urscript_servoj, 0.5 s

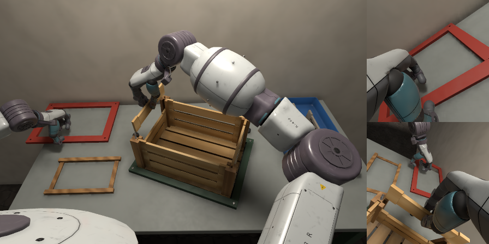R joints 128 18 -75 88 103 -70 -24, 722 177 236, 6 0 -100, -5 100 0, 2, tips 22 47 154, 29 70 155, 6 69 155. L joints -19 84 50 119 56 -63 53, 625 561 36, 0 0 -100, -94 -35 0, 26, tips 24 -26 134, 25 -91 135, 8 -54 93. Torso joints 285. Base. Camera 191 -175 764, 65 28 -71, 36 -93 -3
servoj([2.2340, 0.3177, -1.3098, 1.5431, 1.7992, -1.2251, -0.4162]) # right
rq_move(250) # right
set_thumb([0.022, 0.047, 0.154]) # right
set_index([0.029, 0.070, 0.155]) # right
set_middle([0.006, 0.069, 0.155]) # right
servoj([-0.3268, 1.4655, 0.8748, 2.0777, 0.9816, -1.0948, 0.9168]) # left
rq_move(199) # left
set_thumb([0.024, -0.026, 0.134]) # left
set_index([0.025, -0.091, 0.135]) # left
set_middle([0.008, -0.054, 0.093]) # left
set_torso([0.285])
set_base([0.000, 0.000, 0.0000])

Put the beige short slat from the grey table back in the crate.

servoj([2.2027, 0.3327, -1.3215, 1.5787, 1.7503, -1.1906, -0.4241]) # right
rq_move(255) # right
set_thumb([0.023, 0.066, 0.148]) # right
set_index([0.029, 0.058, 0.150]) # right
set_middle([0.006, 0.060, 0.151]) # right
set_thumb([0.024, -0.025, 0.133]) # left
set_index([0.024, -0.090, 0.135]) # left
set_middle([0.009, -0.054, 0.093]) # left
set_base([0.000, 0.000, -0.0002])
